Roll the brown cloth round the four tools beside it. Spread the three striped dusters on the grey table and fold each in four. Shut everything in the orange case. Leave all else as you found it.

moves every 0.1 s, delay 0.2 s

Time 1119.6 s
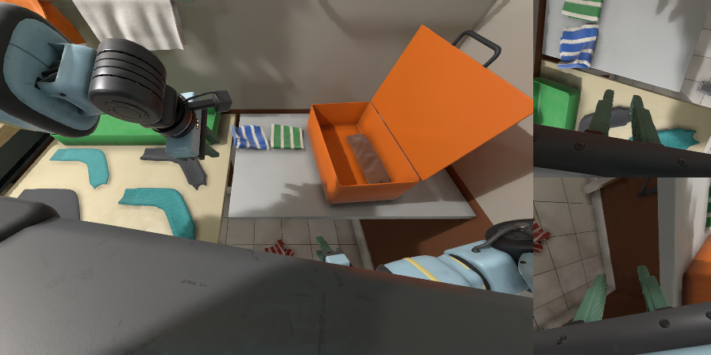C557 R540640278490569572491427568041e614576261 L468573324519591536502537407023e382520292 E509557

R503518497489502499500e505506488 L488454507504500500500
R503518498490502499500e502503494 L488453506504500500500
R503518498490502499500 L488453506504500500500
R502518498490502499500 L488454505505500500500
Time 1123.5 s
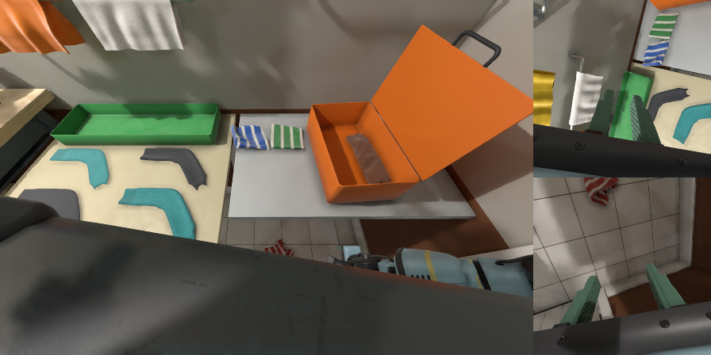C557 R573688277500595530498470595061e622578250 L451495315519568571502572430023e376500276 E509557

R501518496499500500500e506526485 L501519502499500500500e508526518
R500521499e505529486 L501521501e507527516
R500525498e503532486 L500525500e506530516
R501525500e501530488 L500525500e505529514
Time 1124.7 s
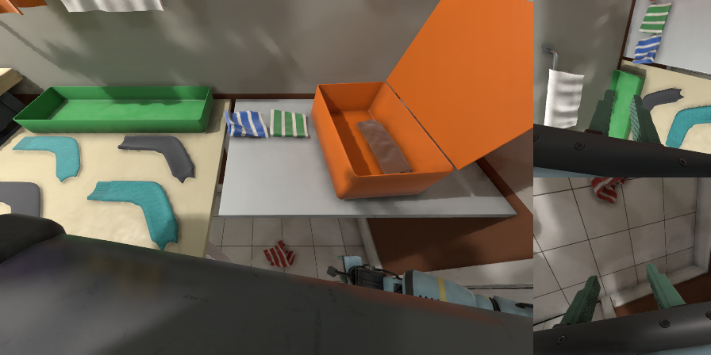C557 R572688269499596529498471596061e624585229 L450496308518569570502571430023e381506284 E509557

R500523500e499526494 L500522500e499520502
R500522500e499525494 L500521500e499520502
R500522500e499525494 L499522500e499520502
R500520501e500524494 L499521500e499520502
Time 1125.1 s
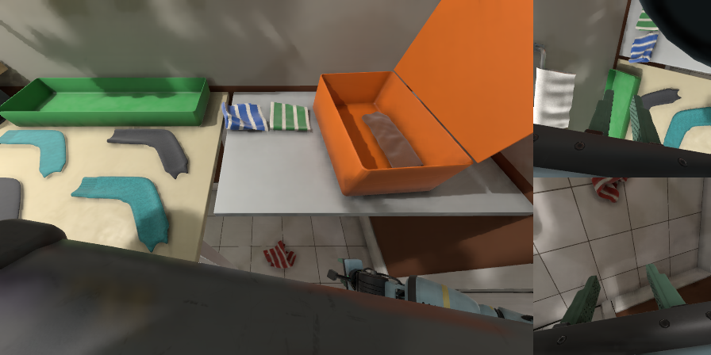C557 R571688266499596529498471596061e623587224 L449496305518569570502571430023e380506283 E509557

R500521500e500525493 L500520500e500519502
R501520500e500525493 L500520499e500518502
R501519500e500525492 L500519499e500518502
R500515501e502523492 L500515499e502516503
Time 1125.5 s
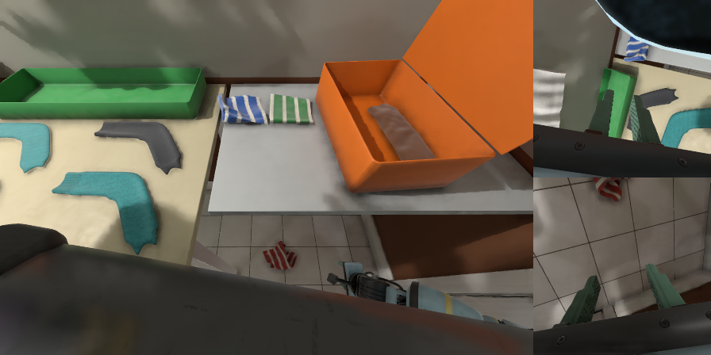C557 R571688264499596529498471596061e623588219 L449495302518568570502571430023e380505281 E509557

R500511500e501518492 L500510499e502511502
Re499510492 Le501505501
L500500499501500500500
hold
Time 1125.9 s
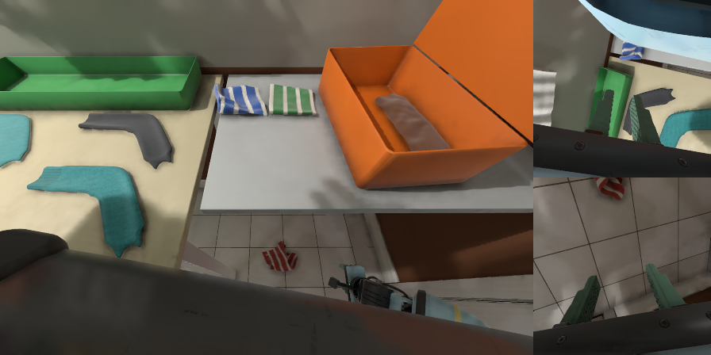C557 R570685262499596529497471596061e623587213 L448492299518569571502571430023e380501279 E509557

R500501500
hold
L500501500
L496500499501500500500
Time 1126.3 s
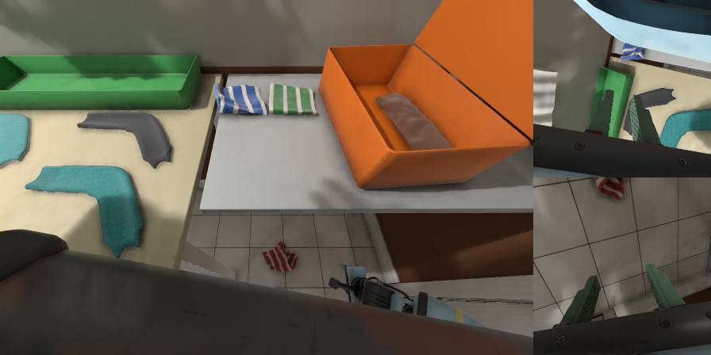C557 R570685262499596530497470595061e623587212 L448493299518568571502572431023e380501279 E509557

L490499499504500500500
L480496498507500500500
L472494496511500500500
L466493495513500500500
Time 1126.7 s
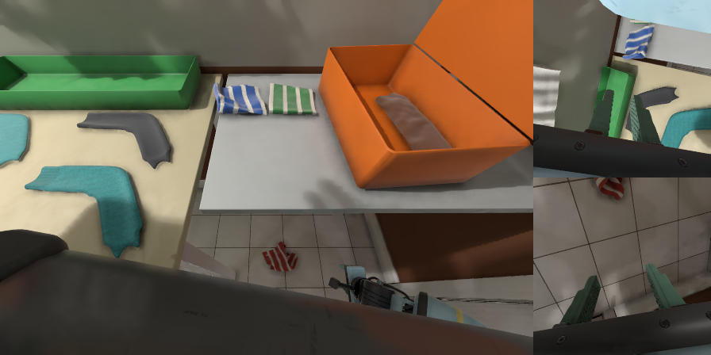C557 R570685262499596530497470595061e623587212 L444492299518564575502576435023e376504276 E509557

L463492495514500501500
L462491495514500501500
L463491495514500500500
L462492495514500500500
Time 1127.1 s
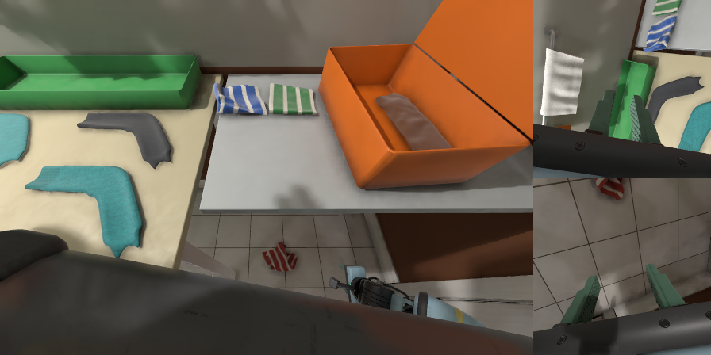C557 R570685262499596530497470595061e623587212 L428488296518548586501587452023e363514263 E509557

L462492494514500500500
L462491494515500500500
L463490493515500500500
L464491493514500500500
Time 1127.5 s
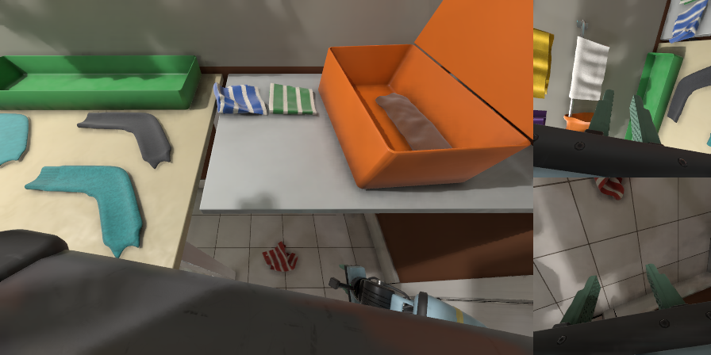C557 R570685262499596530497470595061e623587212 L412485294518528594501596471023e353527235 E509557

L466492493513500500500
L473494495510500500500
L482496497507500500500
L491498499504500500500
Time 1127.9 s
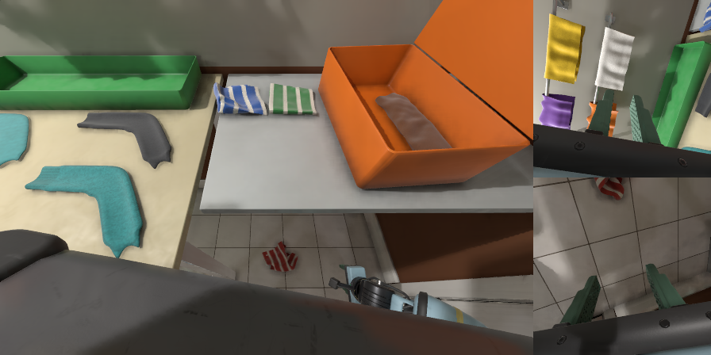C557 R570685262499596530497470595061e623587212 L398481291518510598500599489023e353538210 E509557

hold
hold
hold
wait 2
R500503500e498506496 L500503501e502499491
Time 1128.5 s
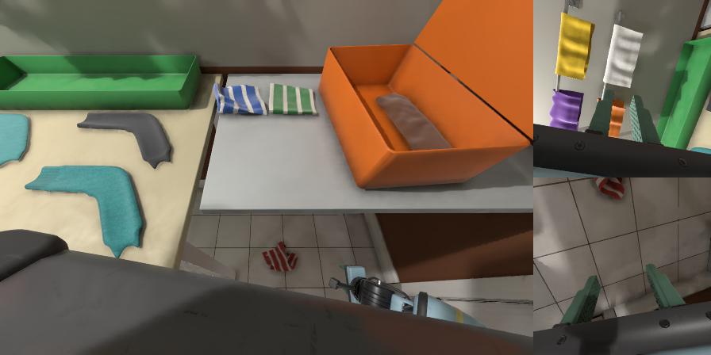C557 R570685262499596530497470595061e623587212 L396481291518507598500600493023e354540208 E509557

R500510499e497514492 L500510502e505501482
R500517497499500500500e497522490 L501517502499500500500e506507481
R500523498e497527491 L501522501e507514483
R500528499e496530492 L500527501e509520483
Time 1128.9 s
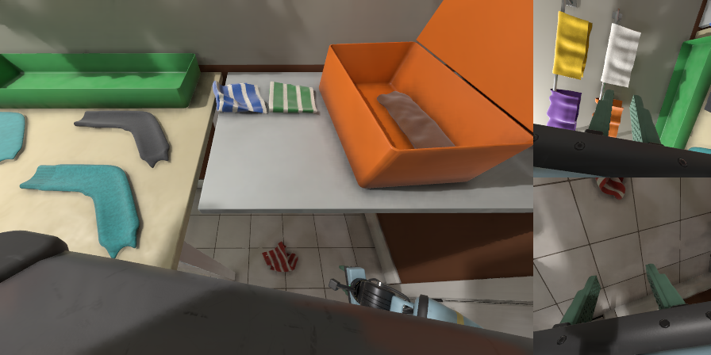C557 R570686260499596529497471596061e621589208 L396481290518508598500600492023e355538201 E509557

R500527499e497529493 L500527501e508523489
R500524499e498527495 L500524500e505523495
R500521500500500500500e499525496 L500521500e504523499
R500520500e500524497 L500520500e504522501
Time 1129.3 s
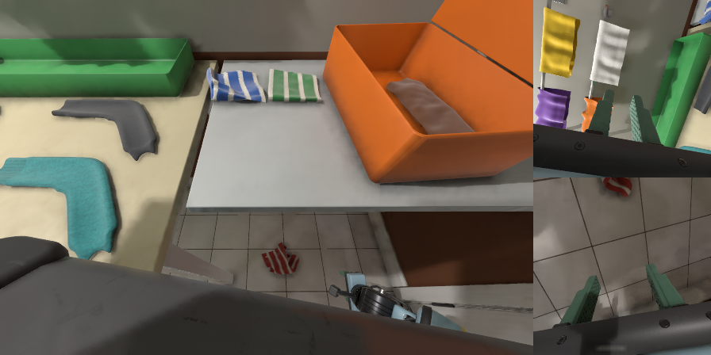C557 R569686256499596529497471596061e620590201 L395481287518508598500600492023e358536192 E509557

R501520500e500524497 L500520500e503522502
R501520500e500524497 L500520500e503523502
R500520501e499524497 L499520499e503524502
R500520501e499524496 L499520499e503524503
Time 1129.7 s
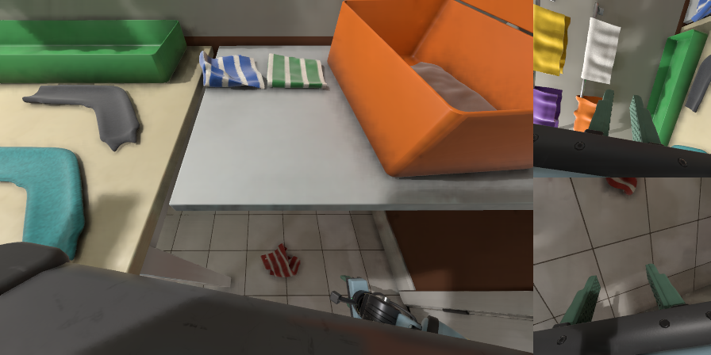C557 R569683252499596529497471596061e619589196 L395479283518508598500600492023e359534188 E509557

R500518500e499523495 L500518498e502524505
R500514501e501521495 L500514498e501521507
R501508501e500514494 L500507498501500500500e500514505
hold
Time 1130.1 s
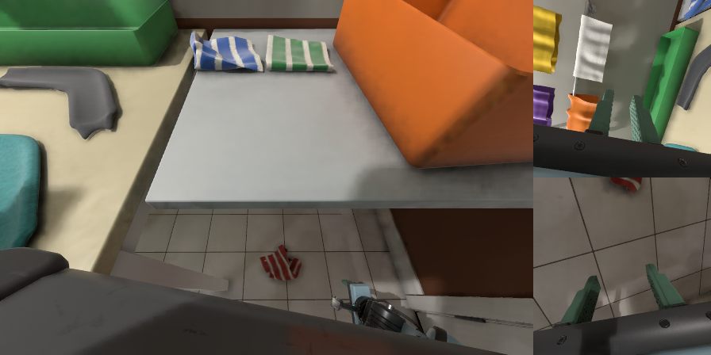C557 R568680249499596529497471596061e618588190 L394476279518508598500600492023e359534187 E509557

L500500499
hold
hold
hold
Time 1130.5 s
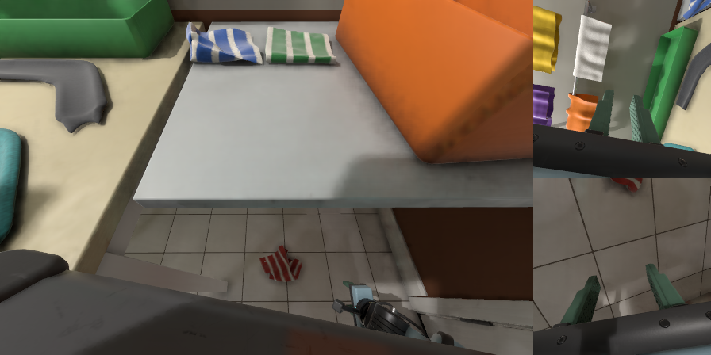C557 R568679249499596529497471596061e618588189 L394475278518507598500600493023e359534187 E509557

B496499500
B484497500
B468494500
B455492500
B451491500
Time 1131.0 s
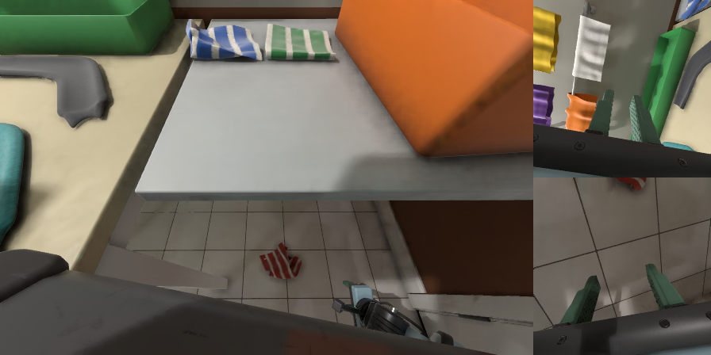C557 R568679248499596529497471596061e618588189 L394475278518507598500600493023e359533186 E509557

B455492500
B465494500
B481497500
hold
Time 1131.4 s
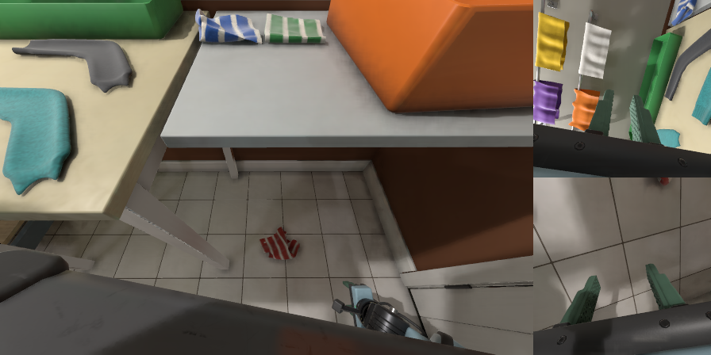C557 R568680249499596530497470595061e618588189 L394475278518507598500600493023e359534187 E509557

hold
hold
hold
hold
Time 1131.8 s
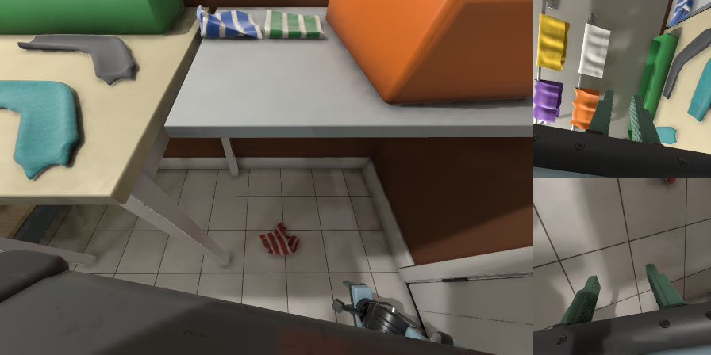C557 R568679249499596529497471596061e618588189 L394475278518507598500600493023e359534186 E509557

hold
R500501500 L500501500
R500506499e498507497 L500506501e500506502
R500514499e497516494 L500514502e500515504
R500521499499500500500e496523494 L500521502e501523505
R500525500e494525495 L500525500e502527504
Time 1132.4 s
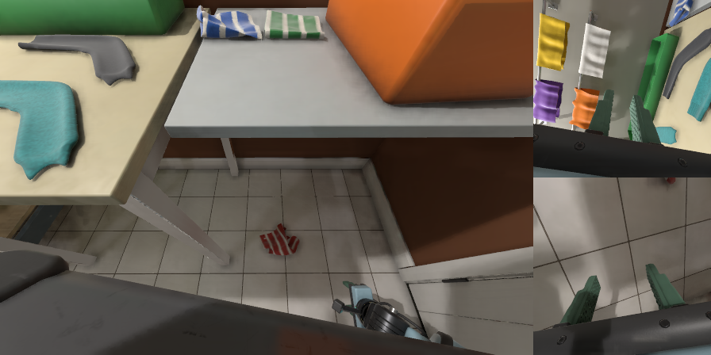C557 R568680248499596529497471596061e617589187 L394475278518507598500600493023e359535187 E509557

R500525500e494523496 L500525499e503527502
R500522500e496520496 L500521499e503523502
R500520501e496519496 L500520499e502522502
R500517500e496516496 L500518498e502520501
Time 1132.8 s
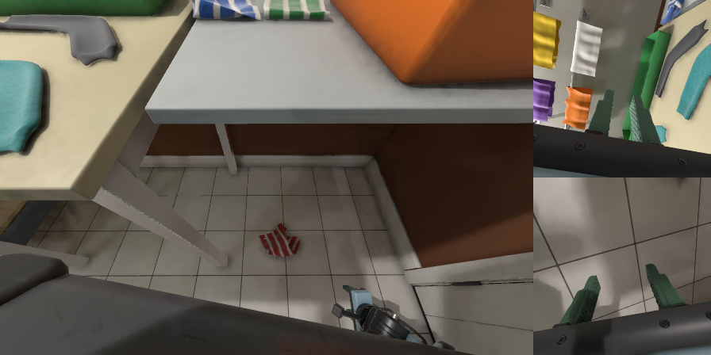C557 R568681245499596529497471596061e615590183 L393476275518507598500600493023e360537185 E509557

R500512500e496512496 L500513499e501514501
R500506499e497506496 L500506500
R500502499e498502497
Re500500499
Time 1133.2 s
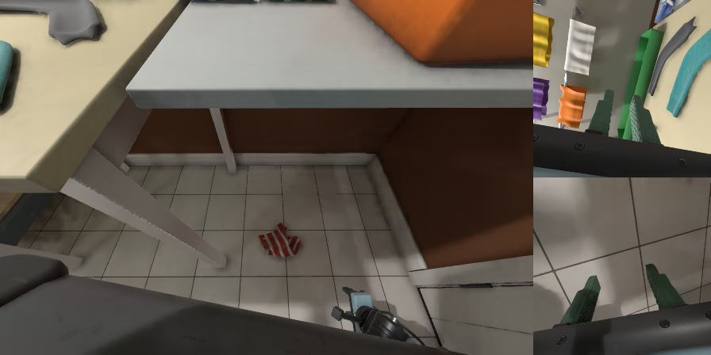C557 R568682244499596529497471596061e613590180 L393477273518507598500600493023e360538184 E509557

hold
hold
R497500505500502500497
R493500510500506500492
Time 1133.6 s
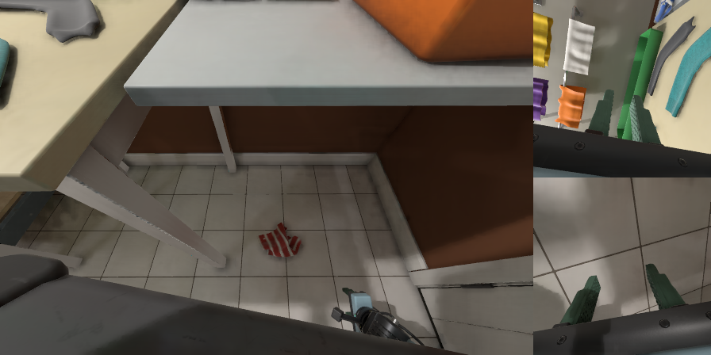C557 R568682244499596529497471596061e613590180 L393477273518507598500600493023e360538184 E509557

R487501518500510500500
R483502524500513500495
R480501529501515500500
R479501531501516500495
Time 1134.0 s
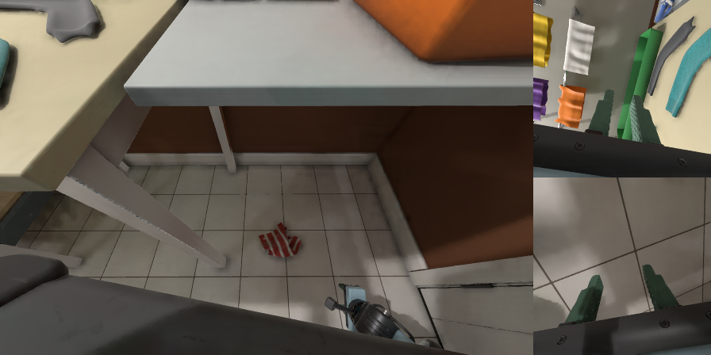C557 R563682251503596529510471595048e605597182 L393477273518507598500600493023e360538184 E509557

R477501530500517500500
R477502529500516501496
R474505527500515503500
R470508523500514505500
